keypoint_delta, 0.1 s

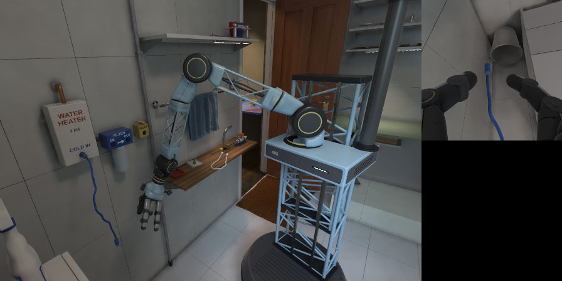R -366 696 850, -48 83 -29, 51 0 -86, 44, tips 0 -34 176, 30 125 157, 0 33 178, -30 124 157. Base. Camera 1467, -2 36 93, 100 4 0

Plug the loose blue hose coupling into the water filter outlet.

R500500500498500504502500496t500499500i500500500m500500500r500500500
